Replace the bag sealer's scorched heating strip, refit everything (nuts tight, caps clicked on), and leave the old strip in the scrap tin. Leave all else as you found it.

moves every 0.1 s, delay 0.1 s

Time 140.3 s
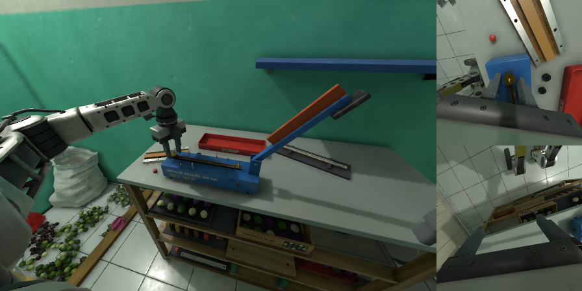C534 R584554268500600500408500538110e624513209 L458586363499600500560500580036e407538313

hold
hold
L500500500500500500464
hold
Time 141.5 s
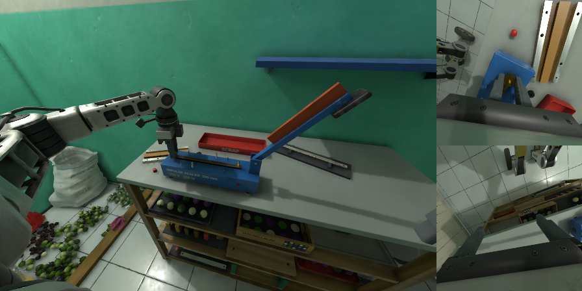C534 R584553268500600500408500538110e624513209 L458586363500600500491500600022e406537313

L500500499500444500500
L500500499500445500500e500499500
L500500499500445500500
L500500499500444500500
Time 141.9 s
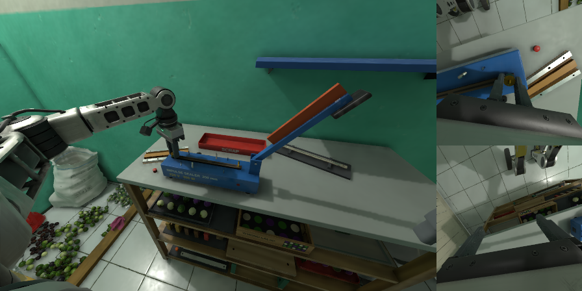C534 R584554268500600500408500538110e624513209 L458586363500600499421500562022e406538313

L500500499500444500500
L500500499500445500500e499497500
L501500499500445500500
L501500499500444500500
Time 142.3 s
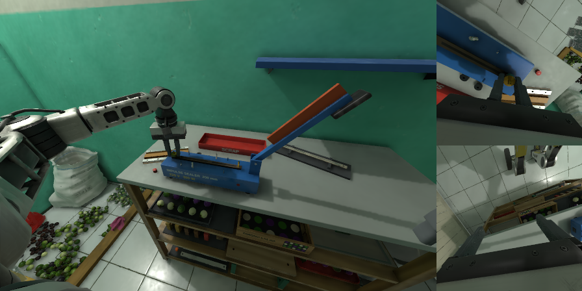C534 R584554268500600500408500538110e624513209 L458586363500600500401500484022e406537313

L501500499500444500500
L501500499500445500500
L501500499500445500500
L501500499500444500500
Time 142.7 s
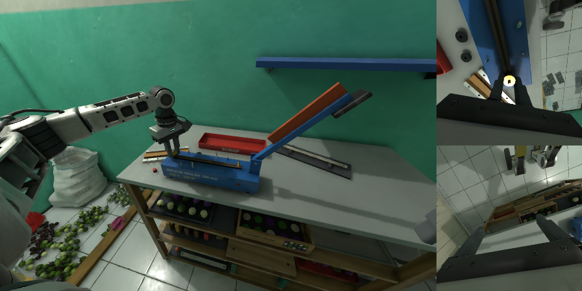C534 R584553268500600500408500538110e624513210 L458586363500600500444500417022e406537312

L501500499500444500500e500498500
L501500500500445500500
L501500500500457500500
L501500500500478500500
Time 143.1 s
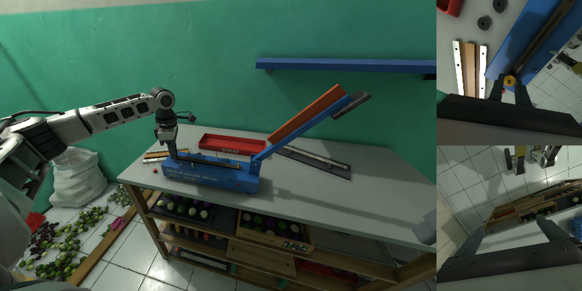C534 R584554269500600500408500538110e624513210 L458586363500600500521500402022e406538312

hold
hold
L501500500500501500512
hold
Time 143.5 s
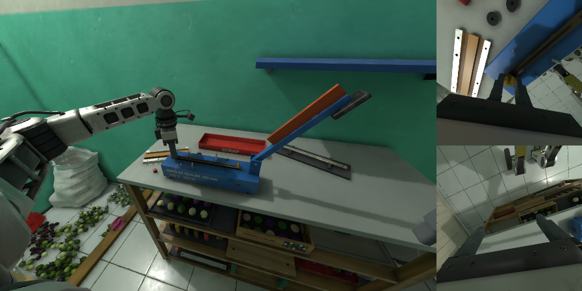C534 R584554268500600500408500538110e624513209 L458586363500600500532500405024e406538312

hold
hold
L500500500500504500500
L500500500500523500500
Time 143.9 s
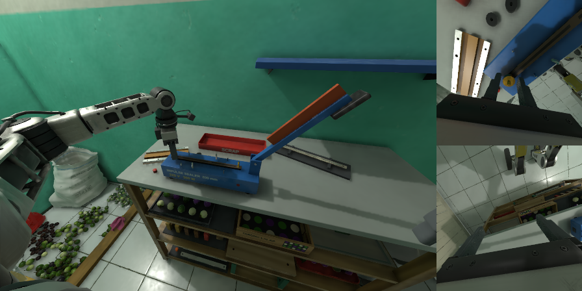C534 R584554268500600500408500538110e624513209 L458586363500600500530500405034e406538312

L500500500500544500500
L500500500500555500500
L500500500500557500500e500498500
L500500500500557500500
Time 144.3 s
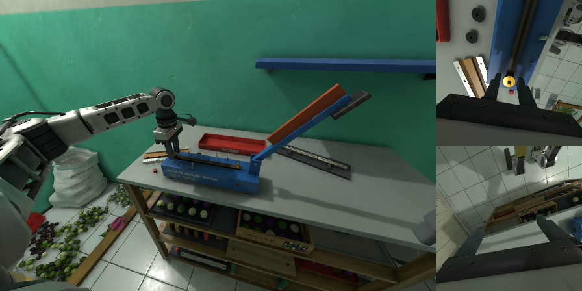C534 R584554268500600500408500538110e624513209 L458586363500600500467500405034e406539312

L500500500500557500500
L500500500500558500500
L500500500500558500500e499496500
L500500500500557500500
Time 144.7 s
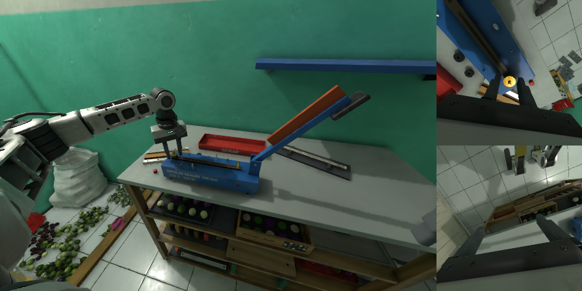C534 R584555268500600500408500538110e624513209 L458587363501600500408500462034e406539312

L500499500500557500500
L500499500500557500500
L500501500500557500500
L500501500500558500500
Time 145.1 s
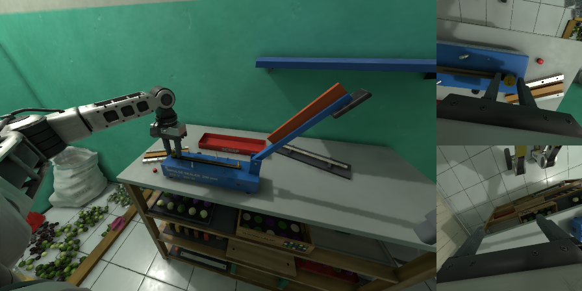C534 R584553268500600500408500538110e624513210 L458586363500600500410500543034e406537313

L500500500500558500500e500498500
L500500500500557500500
L500500500500557500500
L500500500500557500500
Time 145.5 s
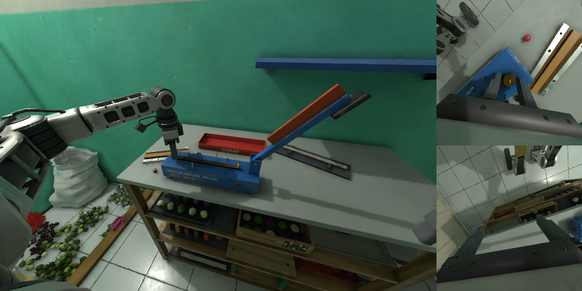C534 R584554269500600500408500538110e624513210 L458586363500600499473501596034e406537313

L500500500500557500500e500498500
L500500500500558500500
L500500500501558500500
L500500500501557500500
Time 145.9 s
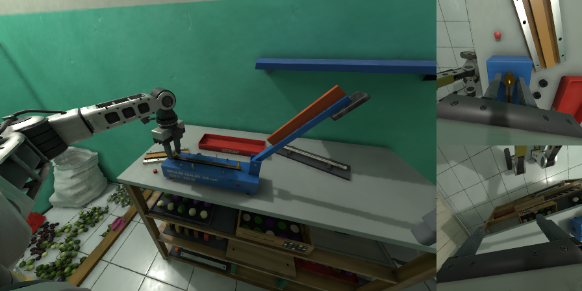C534 R584555269500600500408500538110e624513209 L458587363500600500555501584034e407538313

L500499500500557500500
L500500500500557500500e499496500
L500501500500557500500
L500499500500557500500
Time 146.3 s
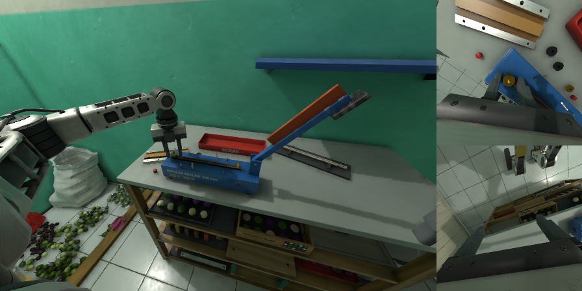C534 R584554268500600500408500538110e624513209 L458586363500600500599500515034e406537312

L500500500500554500500
L500501500500534500500
L500500500500513500466
hold
